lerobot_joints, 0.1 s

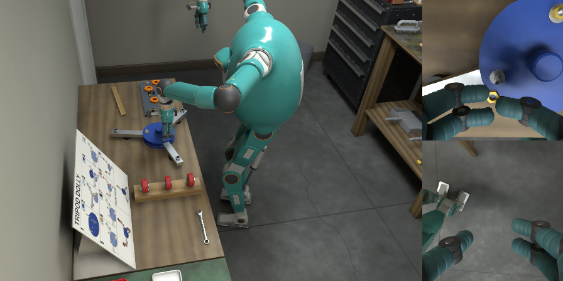R joints 70 96 -41 131 -69 96 -62, 307 -310 210, 0 0 -100, 47 -88 0, 40, tips 0 -29 145, 12 28 146, -12 28 146. L joints 54 99 -58 120 -87 74 -37, 342 408 59, -1 2 -100, 28 -96 -2, 3, tips 0 11 129, 12 -11 131, -12 -6 129. Torso joints 483. Base. Camera 46 1694 1187, 6 -75 -66, -99 -13 5
{"right_j1.pos": 70.3, "right_j2.pos": 96.5, "right_j3.pos": -41.1, "right_j4.pos": 130.8, "right_j5.pos": -68.9, "right_j6.pos": 95.6, "right_j7.pos": -62.1, "right_grip.pos": 31, "right_thumb_x.pos": 0.0, "right_thumb_y.pos": -29.0, "right_thumb_z.pos": 145.3, "right_index_x.pos": 11.5, "right_index_y.pos": 27.7, "right_index_z.pos": 146.5, "right_middle_x.pos": -11.5, "right_middle_y.pos": 27.7, "right_middle_z.pos": 146.3, "left_j1.pos": 54.2, "left_j2.pos": 98.9, "left_j3.pos": -58.0, "left_j4.pos": 120.0, "left_j5.pos": -87.2, "left_j6.pos": 73.9, "left_j7.pos": -36.9, "left_grip.pos": 2, "left_thumb_x.pos": 0.0, "left_thumb_y.pos": 11.4, "left_thumb_z.pos": 129.4, "left_index_x.pos": 11.5, "left_index_y.pos": -11.2, "left_index_z.pos": 131.0, "left_middle_x.pos": -11.5, "left_middle_y.pos": -5.6, "left_middle_z.pos": 128.8, "t1.pos": 483.3, "forward.pos": 0.0, "left.pos": 0.0, "turn_left.pos": 0.0}

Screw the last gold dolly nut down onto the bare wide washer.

{"right_j1.pos": 70.3, "right_j2.pos": 96.4, "right_j3.pos": -41.2, "right_j4.pos": 130.8, "right_j5.pos": -68.9, "right_j6.pos": 95.6, "right_j7.pos": -62.1, "right_grip.pos": 31, "right_thumb_x.pos": 0.0, "right_thumb_y.pos": -29.1, "right_thumb_z.pos": 145.2, "right_index_x.pos": 11.5, "right_index_y.pos": 27.5, "right_index_z.pos": 146.4, "right_middle_x.pos": -11.5, "right_middle_y.pos": 28.3, "right_middle_z.pos": 146.3, "left_j1.pos": 54.3, "left_j2.pos": 98.4, "left_j3.pos": -58.1, "left_j4.pos": 119.7, "left_j5.pos": -87.6, "left_j6.pos": 74.1, "left_j7.pos": -36.7, "left_grip.pos": 0, "left_thumb_x.pos": 0.0, "left_thumb_y.pos": 8.7, "left_thumb_z.pos": 127.1, "left_index_x.pos": 11.5, "left_index_y.pos": -7.2, "left_index_z.pos": 129.0, "left_middle_x.pos": -11.5, "left_middle_y.pos": -6.0, "left_middle_z.pos": 128.8, "t1.pos": 483.3, "forward.pos": 0.0, "left.pos": 0.0, "turn_left.pos": 0.0}
